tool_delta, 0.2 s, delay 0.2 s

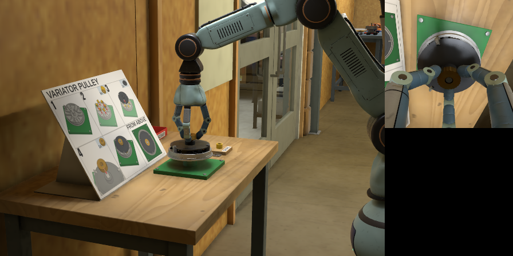R -7 385 1522, 0 100 0, 76 0 -65, 30, tips 0 -22 146, 19 12 146, -20 12 146. Base. Camera 486, 0 23 97, 100 0 0

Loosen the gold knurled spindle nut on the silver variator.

R500500500500500489505t500497500i503502500m498502500
